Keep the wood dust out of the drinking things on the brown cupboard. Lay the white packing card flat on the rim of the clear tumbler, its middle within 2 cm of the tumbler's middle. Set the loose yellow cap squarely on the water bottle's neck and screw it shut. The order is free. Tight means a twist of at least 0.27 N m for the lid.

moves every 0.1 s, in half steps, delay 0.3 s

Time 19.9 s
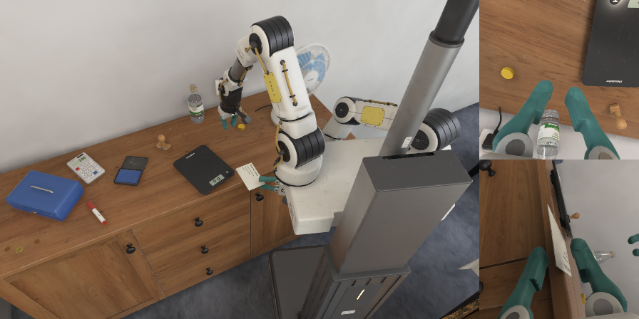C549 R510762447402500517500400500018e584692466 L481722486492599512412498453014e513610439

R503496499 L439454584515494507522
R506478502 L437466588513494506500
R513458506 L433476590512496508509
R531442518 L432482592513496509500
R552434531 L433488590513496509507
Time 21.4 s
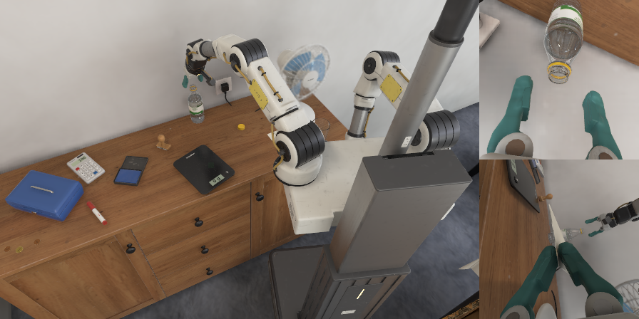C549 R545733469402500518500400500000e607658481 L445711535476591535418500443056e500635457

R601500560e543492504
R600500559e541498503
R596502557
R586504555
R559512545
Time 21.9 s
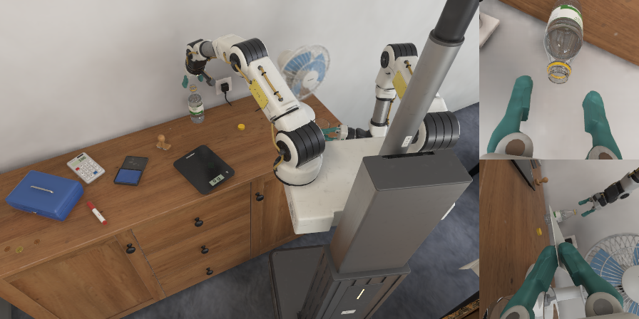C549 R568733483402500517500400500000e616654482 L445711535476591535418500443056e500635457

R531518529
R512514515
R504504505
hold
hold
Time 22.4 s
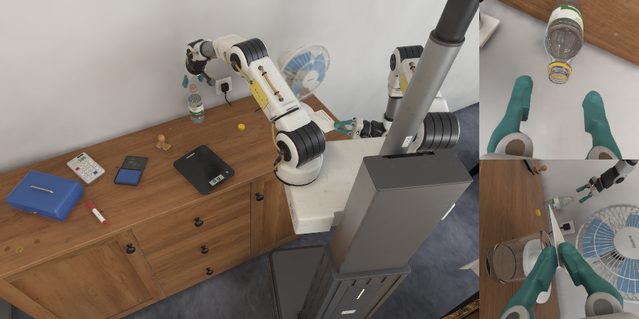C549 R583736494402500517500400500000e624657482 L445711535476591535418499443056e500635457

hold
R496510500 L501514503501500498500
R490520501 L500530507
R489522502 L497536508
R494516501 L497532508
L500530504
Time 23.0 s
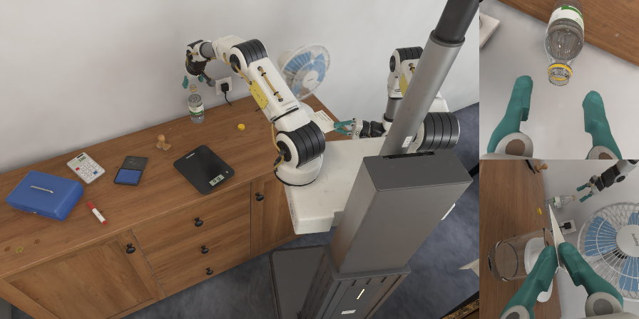C549 R582738494402500517500400500000e624660483 L445714535476591535418500443056e500637458

R502502497500500500516 L501528503
L500516500
hold
L501498498
hold
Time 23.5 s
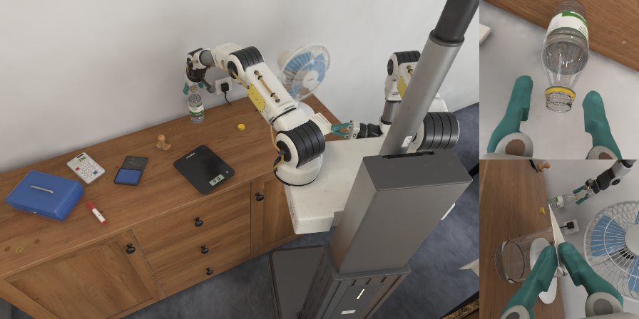C549 R581740495402500517500400500000e624662483 L444721537476591535418500443056e498643460

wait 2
L502496497500500500460
L502496497500500500460
L501498498500500500460
L501498498500500500460
L501498498500500500465
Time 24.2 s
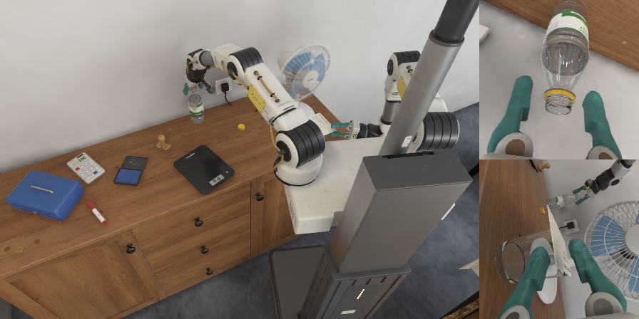C549 R581740495402500517500400500022e624662483 L444722537476591535418500443056e498643460

hold
hold
hold
R510498495
R525498490
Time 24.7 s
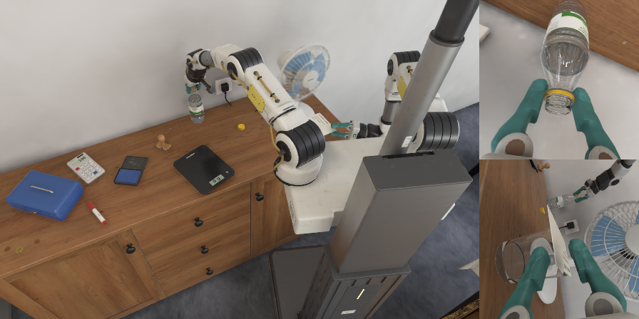C549 R581740495402500517500400500022e624662483 L444722537477591535418501443025e498643460

R539498484 L505488496
R546500480 L507470493
R543496480503500499500 L519460481
R537492483507502500500 L538462463
R526490488516502498503 L558474447
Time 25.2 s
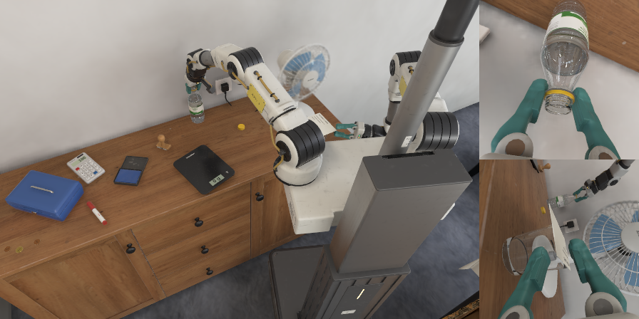C549 R588740492402500518500400500022e627662483 L444720537477591535418500443025e499642460

R517492492523504498500 L570484436
R510494495527504496505 L575492432
R508494495528504494500 L577496428
R507492497530504493508 L577496428
R508490495530506493500 L579496429
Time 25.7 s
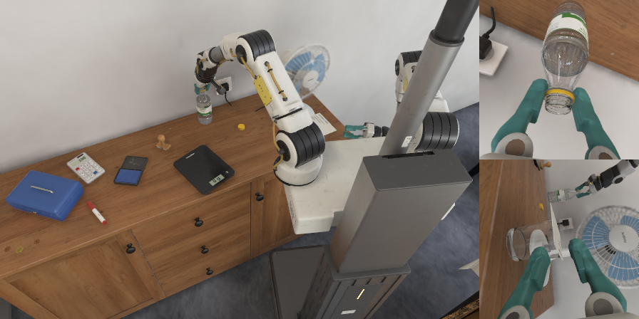C549 R594739490402499520498401485022e630661483 L458715524476590536418500443025e507623452

R508490495530506493500 L579496429
R509490497529504492500 L577496428
R507490497529504492504e511492498 L577498428
R507490497529506492500 L577498428
R507490497529506492500 L576496430
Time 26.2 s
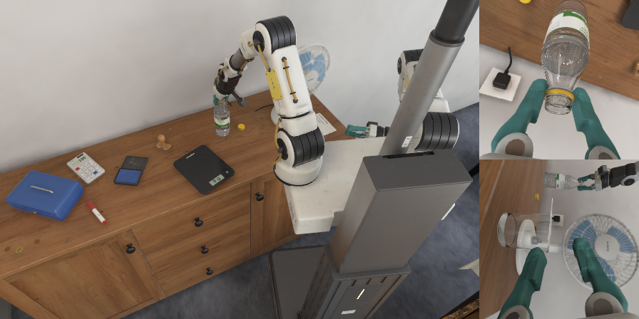C549 R595737489403500524491408463030e631660482 L475715508476590535418500443024e516613444

R508490495529504492500 L575496432
R508490495529504492504 L569498437
R508490495529504492500 L561502446
R507490497529506492503 L545510460
R507490497530506491500 L525520476
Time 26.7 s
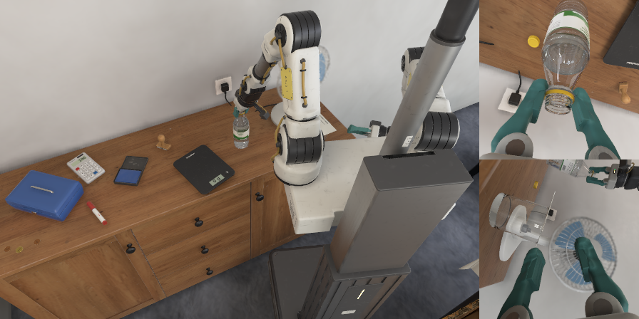C549 R597735489404500528483421441037e632657482 L494715491476590535418501443024e528604434

R505490496530504491500e515490495 L510526488
R505488496529504492500 L503522495
R507488497527504491504 L502514497
R508490495528506490500
R506490494528506490500 L499500497500500500530
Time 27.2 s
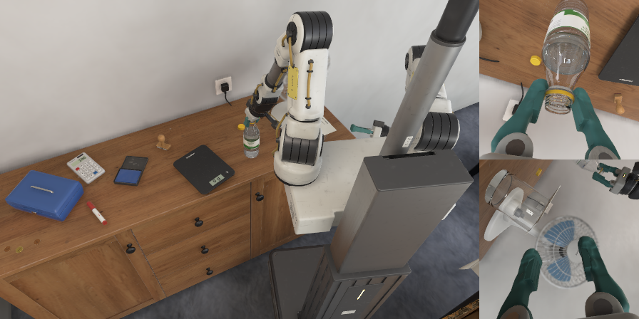C549 R599733488405500532474440424041e634655481 L502720484477591535418501443024e534604433

R506490494528504490500
R507490497528504490504
R507490497528504490500
R505490496528504490503e515490495 L499484497
R506490494528504490500 L499462497
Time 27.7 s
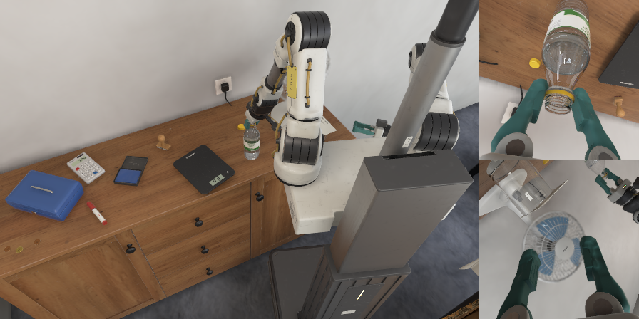C549 R601730488407500537465466412049e636653480 L502722484477591535418501443024e533605435

R508490495526506488500 L496446507
R505490496524504489500 L489444521498496499500
R504492498520504491500 L474462545499488494500
R501494498516502494500 L462492571496480488500
R486496496509502497503 L456516583495472482500
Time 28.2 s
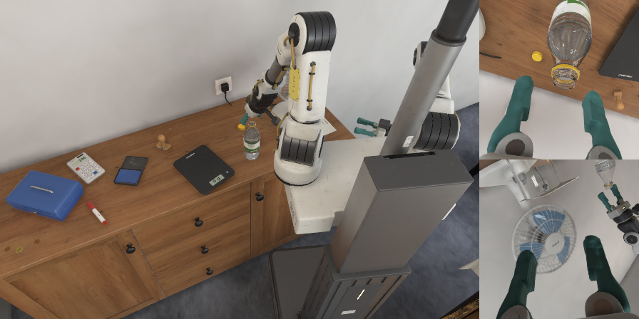C549 R602728487409500540460489409052e638651479 L502714485477591535418501443054e535602429

R459494493 L460528581494468480500
R429492488 L463530572494466480500
R403492481 L465534566495464482500
R391490477 L469538559495464482497
R388490478 L474546555494464484500
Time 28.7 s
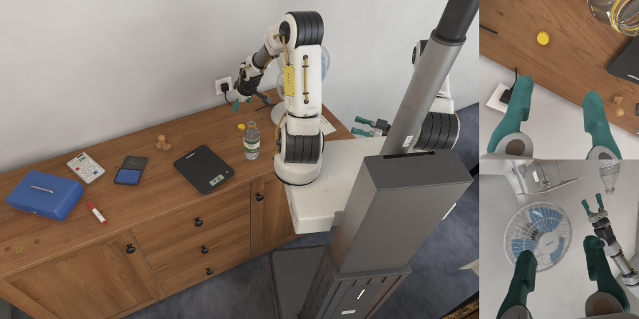C549 R597727486409500542458499409055e637650479 L493714503482595526432507427054e531608441

R388492478 L481554545492464483500
R388492478 L488564537491464485500
R388490478 L502570527491464487500
R388490478 L520572517491464487500
R390492479 L533570507490466489500
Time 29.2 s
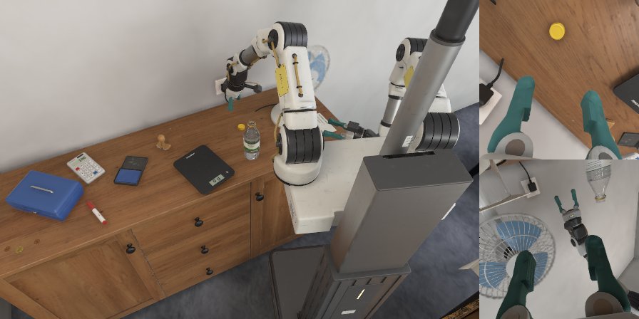C549 R569725482409499542458500409055e626650481 L486726518490599514460509409051e526623459

R388492478 L539570502490468489500
R389490481 L534564498491472492500
R387490484 L520554499493478493500
R391492492 L507536497495486497500
R402494501
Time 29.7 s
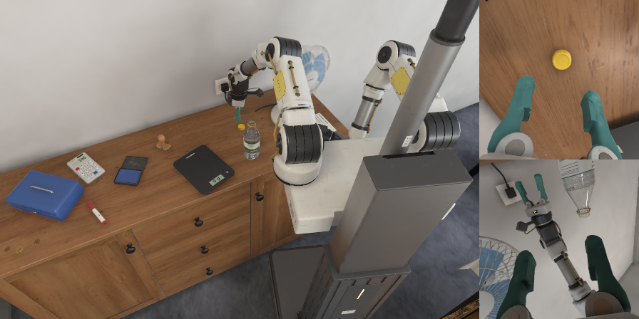C549 R540723477409499542458500409055e613652481 L492745521498600503490503401051e525640469

R418494509
R436496514
R461498513
R484498506
R498498503
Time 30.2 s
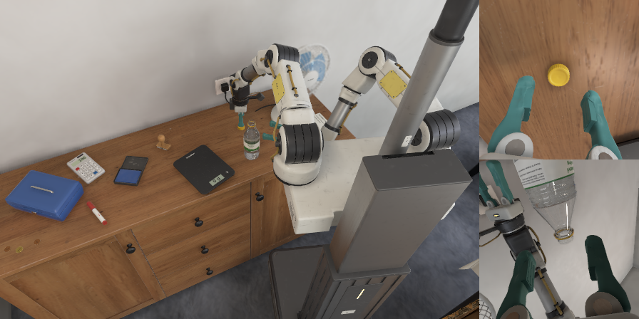C549 R515722477409499542458500409055e600656479 L493751521500600500498500400051e525647471

hold
hold
R485500505 L501514498502498501500
R467500510501500498500 L501530498
R461500513 L501538498
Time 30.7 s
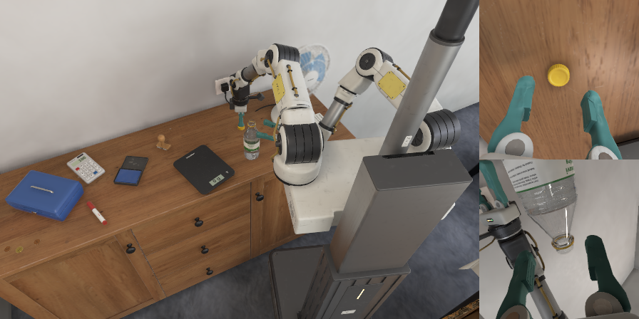C549 R511722479409500542458500409055e597657478 L493751521500600500498500400051e525647471

R464500512 L500534500500500500491
R465498513 L501528498
R471496512 L501520498
R483498508 L502510497
hold
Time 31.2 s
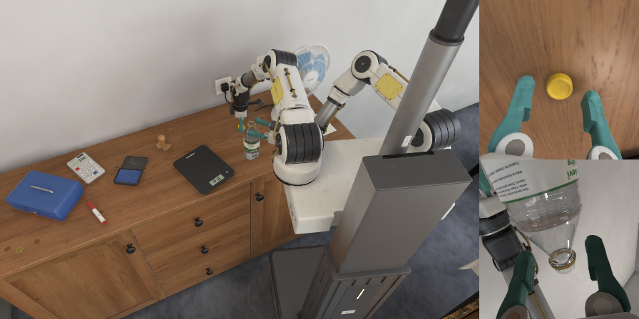C549 R502722482409500542458500409055e593659476 L493759521500600500499500400051e524654473

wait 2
R502498497500500500460 L501498498
R502498497500500500460
R501498498500500500460
hold
R503498499502500501460
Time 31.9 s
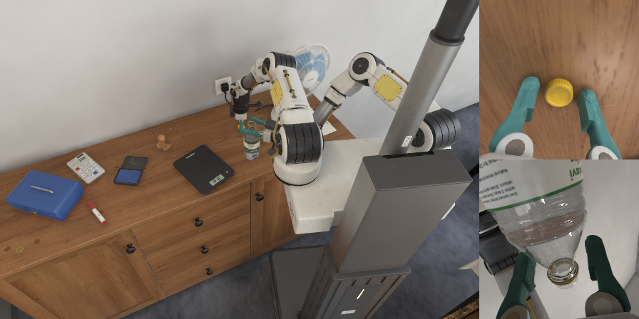C549 R499722483409500542458500409055e592659476 L493761521500600500499500400042e524655473

R504498498502500501474
hold
hold
L501498498500500500485
hold
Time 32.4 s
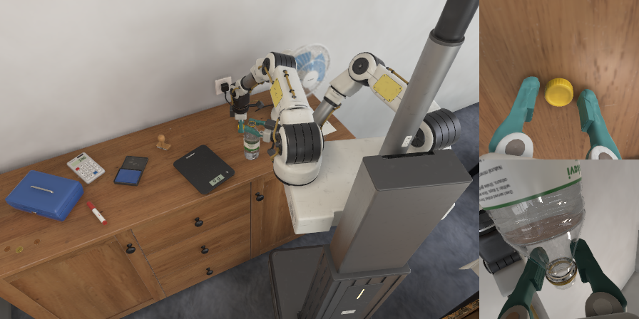C549 R499722483409500542458501409024e592659476 L493761521500600500499500400042e524655473

hold
hold
hold
hold
L503498499500500500497
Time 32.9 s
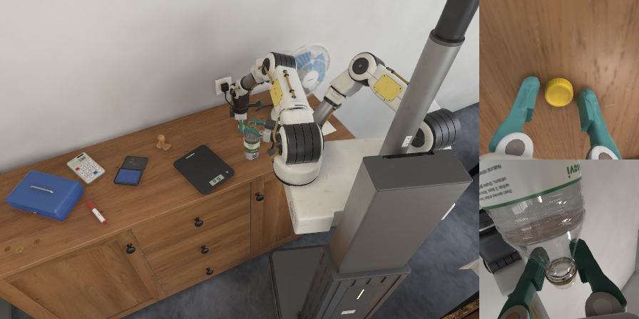C549 R499722484409500542458501409024e592659476 L493761521500600500499500400042e523655473

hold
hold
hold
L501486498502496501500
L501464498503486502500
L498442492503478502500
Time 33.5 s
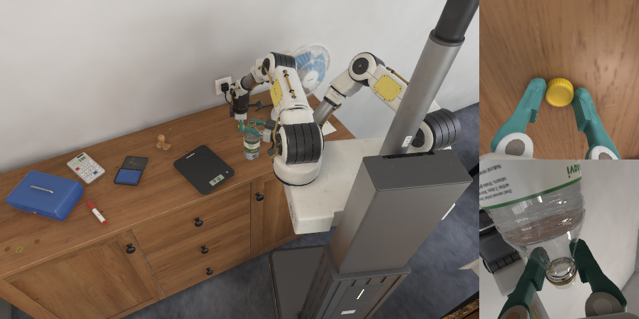C549 R499722484409500542458501409024e592659476 L493761521500600500499500400029e524655473

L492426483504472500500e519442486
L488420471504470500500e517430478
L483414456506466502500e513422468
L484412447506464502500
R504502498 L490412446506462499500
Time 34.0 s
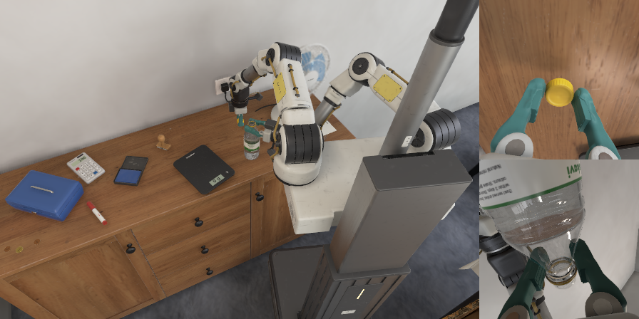C549 R499722484409499542458501409023e592659476 L491749519499600504516504401030e526646471

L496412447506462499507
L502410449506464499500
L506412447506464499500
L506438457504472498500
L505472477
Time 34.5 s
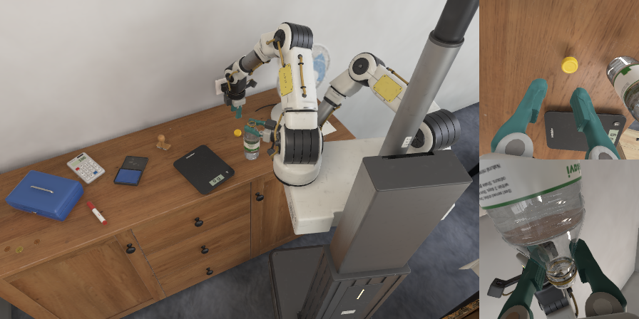C549 R499722484409499542458501409023e592659476 L488727507497599510546510412026e530625460

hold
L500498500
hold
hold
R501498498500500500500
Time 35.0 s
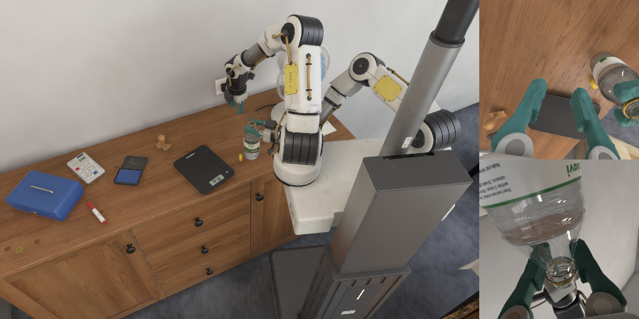C549 R499722484409499542458501409023e592659476 L489717500496599512559511420027e533615451

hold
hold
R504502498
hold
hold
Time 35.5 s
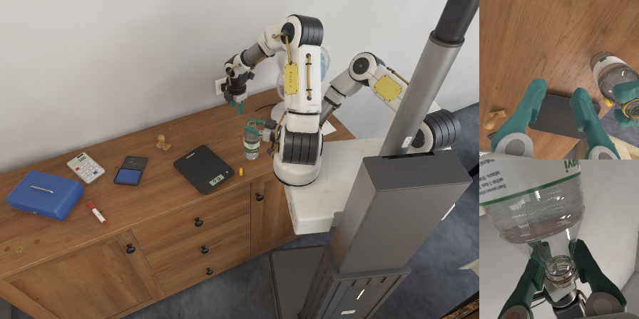C549 R499721484409499542458500409021e592659476 L489717500496599511559511420027e533615451

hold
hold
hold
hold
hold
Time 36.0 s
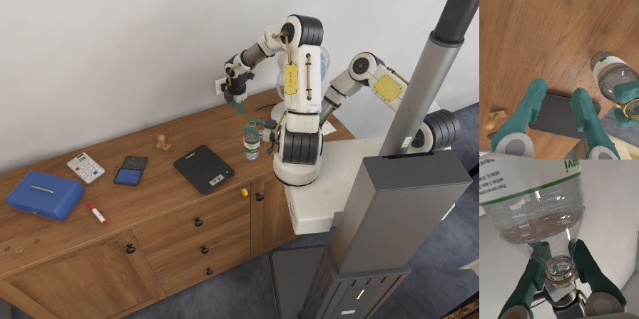C549 R499721484409499542458501409021e592659476 L489717500496599511559511420027e533615451

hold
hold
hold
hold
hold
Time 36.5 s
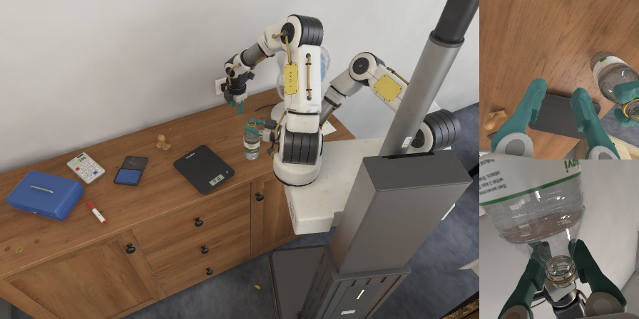C549 R499721484409499542458501409021e592659476 L489717500496599511559511420027e533615451

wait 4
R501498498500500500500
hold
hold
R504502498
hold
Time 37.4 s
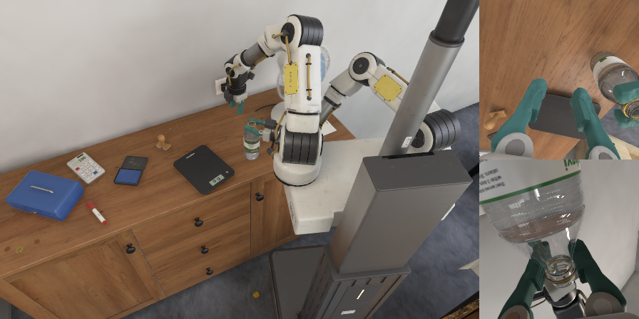C549 R499721484409499542458500409020e592659476 L489717500496599511559511420027e533615451

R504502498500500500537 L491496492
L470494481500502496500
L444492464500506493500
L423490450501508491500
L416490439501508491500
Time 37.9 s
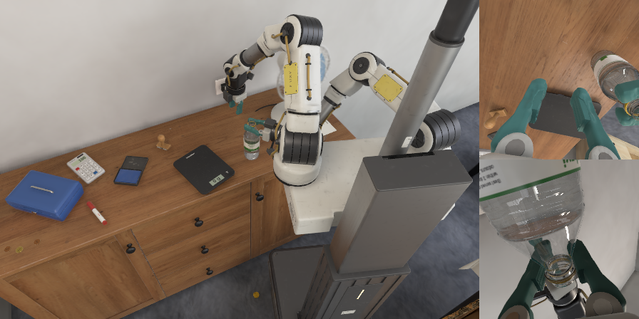C549 R499721484409499542458500409019e592659476 L486717499497599511559511420027e531615450

L419494426502510489500
R513504494 L431502415500510488508
R531504484 L442510406500510488500
R548506476 L458516399502510489514
R557500475 L471520393502508489500
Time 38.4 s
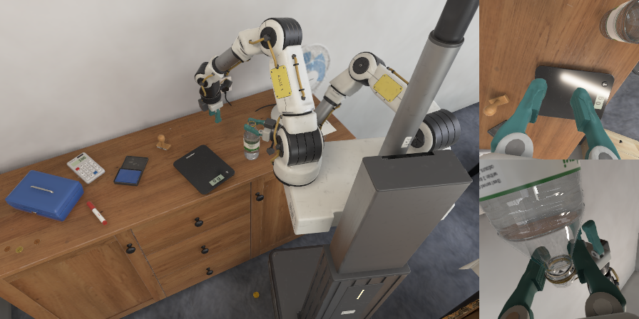C549 R499721484409499542458500409019e592659476 L468715485506599512554507416027e520615448

R557498475 L480524390502508489507e450502468
R548498476 L484526392502508489500e447506468
R535498482 L485528393501510491506e446508465
R520498491 L489530391501510491500e446512463
L492532390502508489507e447516461
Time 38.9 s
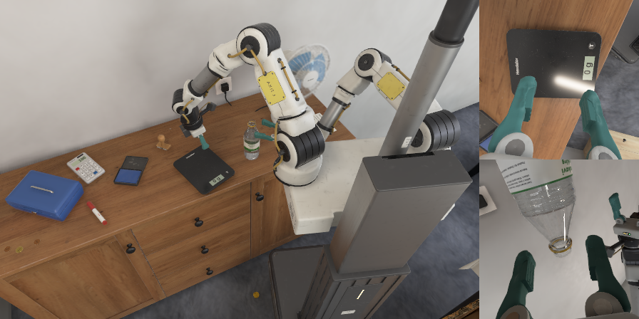C549 R512722478409500542458500409056e597656478 L458722456518597513547503412048e504616440

L498532392502508489500e445518455
L507536393502510489500e447522454
L513538394502510489503e450526459
L519542396502508489500
L526544400502508489500
